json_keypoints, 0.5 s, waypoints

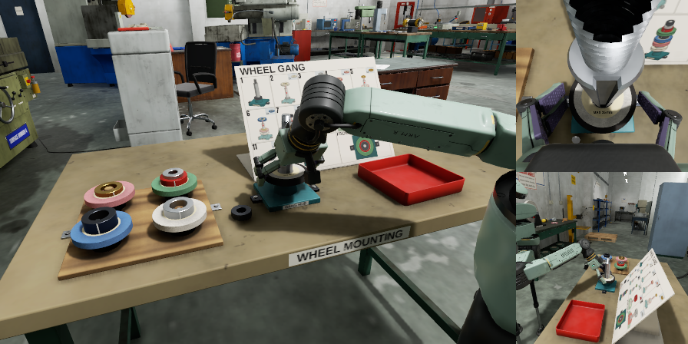R 748 -94 49, 63 -11 -76, -18 -98 0, 112. Base. Camera 188 247 359, 81 -40 -42, -45 -89 -3
{"arm": {"points": [672.4, -80.7, 140.9, 760.1, -29.6, 49.0, 736.9, -159.3, 49.2]}, "base": [0.0, 0.0, 0.000]}

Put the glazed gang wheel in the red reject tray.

{"arm": {"points": [672.1, -80.9, 141.0, 757.8, -40.6, 49.0, 738.4, -148.7, 49.2]}}
